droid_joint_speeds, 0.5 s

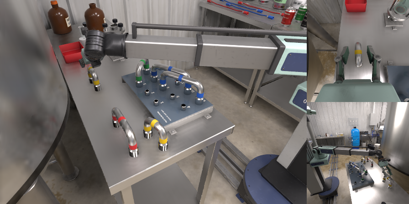R joints 35 92 208 205 -43 -64 -118, 773 -671 128, 3 -77 -64, -100 -4 1, 52. Torso joints 550. Base. Camera 910 164 556, -36 -68 -64, -87 48 -2

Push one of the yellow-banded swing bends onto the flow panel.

[0.00, -0.08, -0.001, -0.001, -0.03, 0.06, 0.06, 0.46, 0.000, 0.000, 0.000, 0.000]
